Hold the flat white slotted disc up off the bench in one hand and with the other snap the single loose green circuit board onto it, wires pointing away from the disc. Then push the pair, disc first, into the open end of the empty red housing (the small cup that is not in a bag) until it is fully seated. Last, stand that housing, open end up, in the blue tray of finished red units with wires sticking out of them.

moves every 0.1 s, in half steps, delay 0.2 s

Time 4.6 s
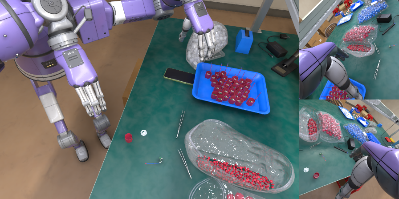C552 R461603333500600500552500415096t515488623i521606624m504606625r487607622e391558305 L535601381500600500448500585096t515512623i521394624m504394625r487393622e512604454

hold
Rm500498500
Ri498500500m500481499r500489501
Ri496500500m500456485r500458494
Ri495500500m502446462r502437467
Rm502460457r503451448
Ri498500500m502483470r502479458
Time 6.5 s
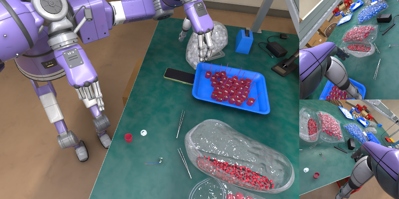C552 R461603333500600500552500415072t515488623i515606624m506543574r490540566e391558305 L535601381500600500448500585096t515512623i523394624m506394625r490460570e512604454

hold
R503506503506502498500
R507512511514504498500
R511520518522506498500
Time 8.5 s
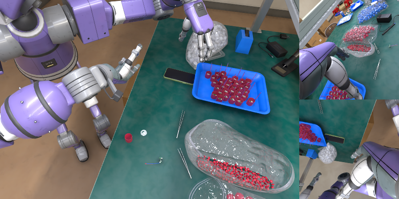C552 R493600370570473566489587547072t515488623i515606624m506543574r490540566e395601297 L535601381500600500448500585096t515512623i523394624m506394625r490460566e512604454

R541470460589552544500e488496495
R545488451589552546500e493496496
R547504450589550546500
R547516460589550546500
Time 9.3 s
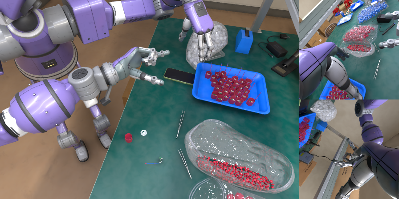C552 R512599352596508474527478594072t515488623i515606624m506543574r490540566e399600298 L535601381500600500448500585096t515512623i523394624m506394625r490460566e512604454

R526566483591554544500e546504531
R512570484583556540500e544506534
R501572487578558537500e540506533
R490574492570558535500e535506530
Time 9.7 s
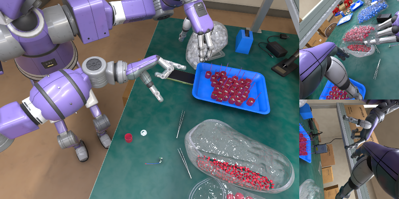C552 R517613348574556462567444548072t515488623i515606624m506543574r490540566e408600305 L535601381500600500448500585096t515512623i523394624m506394625r490460566e512604454

R481572491563558533500e533508530
R474572488556558531500e525506524
R467568484550558530500e523506523
R462568481546558531500e520508521
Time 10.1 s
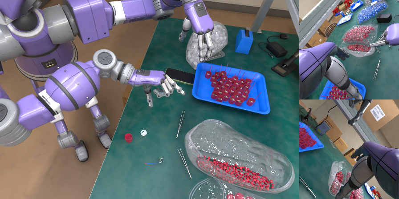C552 R512630346543586472587453489072t515488623i515606624m506543574r490540566e414602310 L535601381500600500448500585096t515512623i523394624m506394625r490460566e512604454

R459564480541558530500e515510517
R457558478534556528500e509508512
R458548482527548524500e506508509
R463540485522540521500e503506505
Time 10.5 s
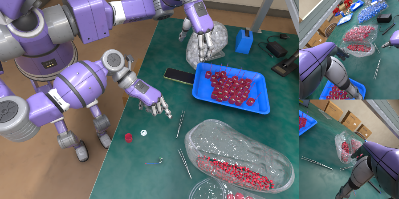C552 R501645343513599490578483440072t515488623i515606624m506543574r490540566e417604313 L535601381500600500448500585096t515512623i523394624m506394625r490460566e512604454

R470530489517532518500e503506505
R477520492510524514500e503504505
R486510495506514509500
R495504497
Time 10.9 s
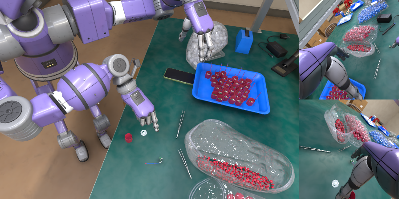C552 R495650341502600499566498425072t515488623i515606624m506543574r490540566e418606314 L535601381500600500448500585096t515512623i523394624m506394625r490460566e512604454

hold
R500500500
hold
Rt500501500i500499500 Lt500499500i500503501m500501500
R500504500t500506502i500494502 L497504495500496506500t500494501i500510501m500507500
R500508500t500511501i500489501 L492508488498492515500t500489501i500514501m500512500
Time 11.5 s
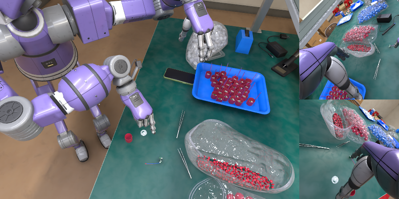C552 R494651341500600500564500423071t515488623i515605624m506543574r490540566e418606314 L535601381500600500448500585096t515512623i523395624m506394625r490460566e512604454

R500512500t500514500i500485498 L486514479497488526500t500485501i501512500m500512500
R500516500t500511498i500488496 L483516476496486532500t500488500i501511500m500512500
R500518500t500509493i500490489 L483518474495484535500t500488500i500511500m500512500
R500518500t500511486i500489485 L482520472495484536500t500487500i500511500m500512500
